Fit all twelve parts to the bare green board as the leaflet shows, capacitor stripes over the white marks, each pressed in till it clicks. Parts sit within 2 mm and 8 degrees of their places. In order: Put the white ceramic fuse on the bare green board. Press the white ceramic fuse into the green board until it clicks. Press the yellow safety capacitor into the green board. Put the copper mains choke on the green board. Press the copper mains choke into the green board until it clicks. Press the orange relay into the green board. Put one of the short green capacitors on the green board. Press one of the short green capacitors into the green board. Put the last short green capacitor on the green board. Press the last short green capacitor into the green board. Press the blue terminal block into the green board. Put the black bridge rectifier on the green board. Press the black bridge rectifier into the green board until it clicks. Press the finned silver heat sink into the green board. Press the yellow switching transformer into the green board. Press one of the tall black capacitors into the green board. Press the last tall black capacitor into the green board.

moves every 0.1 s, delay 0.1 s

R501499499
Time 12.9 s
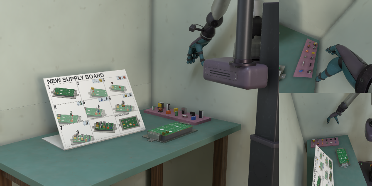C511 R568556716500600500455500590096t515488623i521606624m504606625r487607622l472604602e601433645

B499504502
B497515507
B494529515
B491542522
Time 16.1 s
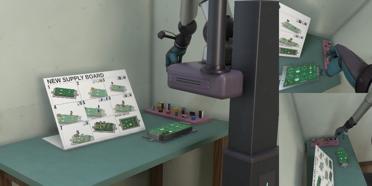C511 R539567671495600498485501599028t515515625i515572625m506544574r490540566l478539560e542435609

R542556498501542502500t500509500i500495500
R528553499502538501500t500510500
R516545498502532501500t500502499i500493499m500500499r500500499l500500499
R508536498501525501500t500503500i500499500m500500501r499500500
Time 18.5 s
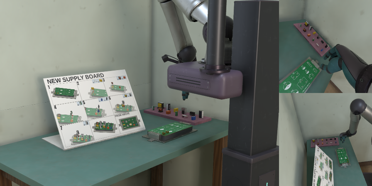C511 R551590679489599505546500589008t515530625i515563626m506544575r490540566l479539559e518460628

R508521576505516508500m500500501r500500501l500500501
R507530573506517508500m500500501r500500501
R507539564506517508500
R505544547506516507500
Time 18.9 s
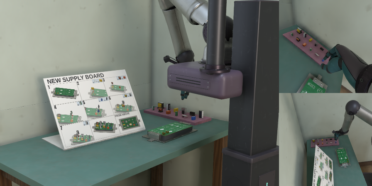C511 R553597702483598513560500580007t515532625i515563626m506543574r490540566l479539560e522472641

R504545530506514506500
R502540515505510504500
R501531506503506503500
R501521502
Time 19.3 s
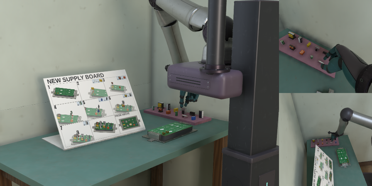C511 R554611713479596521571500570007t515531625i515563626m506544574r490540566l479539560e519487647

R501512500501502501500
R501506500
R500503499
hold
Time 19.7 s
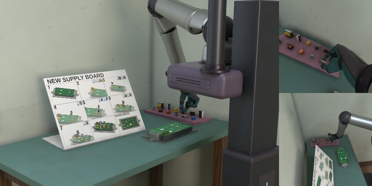C511 R554615713479595522573500569007t515531625i515563626m506544574r490540566l479539560e519490648

R501501499
hold
R501500499
hold
hold
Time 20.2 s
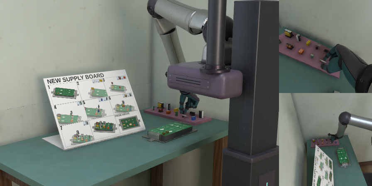C511 R554615713479595523573500569007t515531625i515563626m506544574r490540566l479539560e519490648

hold
R503503502
R506508504
R507513506
R507514506
R505513504
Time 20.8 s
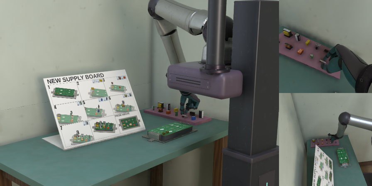C511 R556618714479595523573500568007t515531625i515563626m506544574r490540566l479539560e520493650

R503510502
hold
R501502500
hold
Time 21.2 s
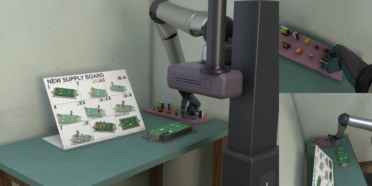C511 R556621715479595523573500569007t515531625i515563626m506544574r490540566l479539560e521496651

Rt500506500i501493500
hold
Rt500506500i501492500
Rt500506499i501493499
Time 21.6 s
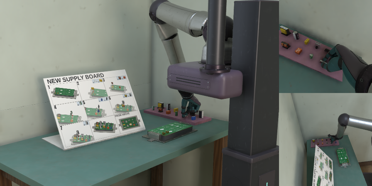C511 R556621715479595523573500569000t515537625i516556626m506544574r490540566l479539560e521496651

Ri501496499
Rt500505498i501493498m500500499r500500499l500500499
Rt500508497i501491497m500500497r500500497l501500497
Rt501508497
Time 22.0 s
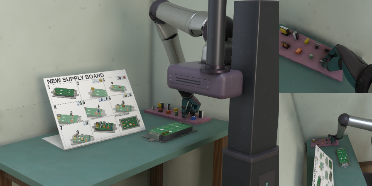C511 R556621715479595523573500569000t515538624i516555626m506544573r490540565l479539559e521496651

Rt501509498i502490497m500500497r500500497l501500497
Rt501508498m500500497r500500497l501500497
hold
Rm500500497r500500497l500500498
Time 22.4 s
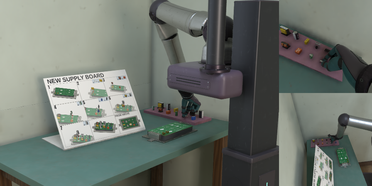C511 R556621715479595523573500568000t515538625i517554626m506544569r490540561l479539555e521496651

R501497499
R501493499m500500497r500501498l500501498
R501487499
R499482496500498500500
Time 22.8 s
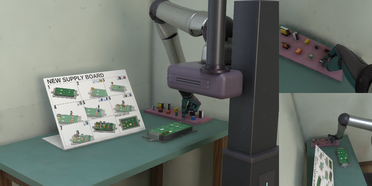C511 R557620715479595523573500568000t515538625i517554626m506544566r490540559l479540553e521495651

R494475484500493500500m500501498r499501499l500501499
R489471467500485500500
R482473447500476500500e515458492
R476479432500466500500t502509497r500501499
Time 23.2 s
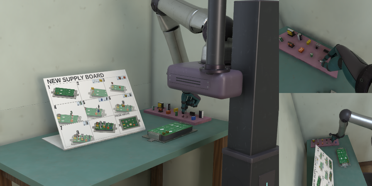C511 R554612707477595520564499577000t515538625i517554626m506545564r490541558l479541552e524484649

R471487422500458500500
R469493418500451501500
R468497417499446501500
R467499416499444501500e504507506
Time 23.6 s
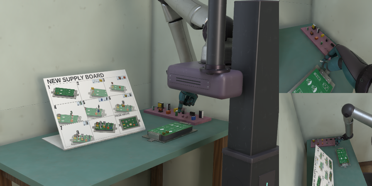C511 R544609683472596507520499598000t515538625i517554626m506545564r490542557l479541552e529478649

R468500416499444501500e495513504
R468501417499445501500e486517500
R471504422499449501500
R474507430499455501500
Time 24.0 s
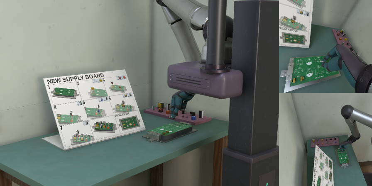C511 R533609657473596489462500592000t515538625i517554626m506545564r490542557l479541552e525482649

R479511442499464501500
R484514454499473501500
R490517471500483501500
R495517484
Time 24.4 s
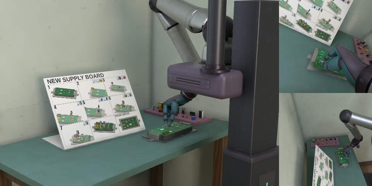C511 R527613640478596480433500574000t515538625i517554626m506545564r490542557l479541552e520489648

R499513494
R500508499
hold
hold
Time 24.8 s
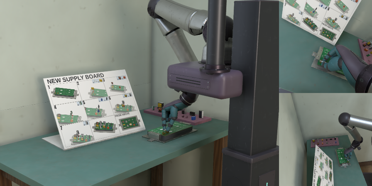C511 R526616639478595480431500572000t515538625i517554626m506545564r490542557l479541552e519493649

hold
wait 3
Rt503508498
hold
hold
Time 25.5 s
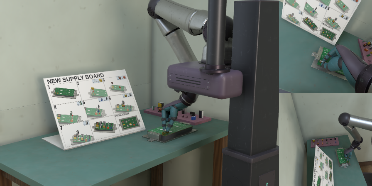C511 R526616639478595480431500572000t516537625i517554626m506545564r490542557l479541552e519493649

R501500500500504500500
R502500500500507501500
R502500500500507501500
hold
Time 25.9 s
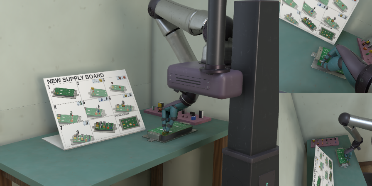C511 R527616639477595481435499576000t517537625i517554626m506545564r490542557l479541552e520493650

R501500500500502500500
hold
Rt501509497i500492497
R500500500
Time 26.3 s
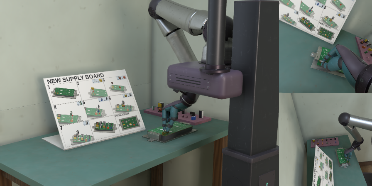C511 R527617640476595481436500577000t517537625i517554626m506545564r490542557l479541552e520493650

hold
hold
hold
R501499500500494500500e496500497
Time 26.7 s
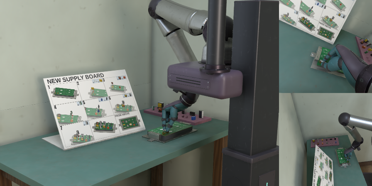C511 R526617640476595481436500577000t516538625i516554626m506545564r490542557l479541552e520493650

R500498500500489500500
R500499501501489500500
hold
R501500500500497500500
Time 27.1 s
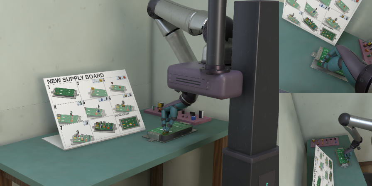C511 R526616640479595479429499570000t516538625i516554626m506545564r490542557l479541552e519493649

R501500500
hold
hold
hold
R501500500500499500500
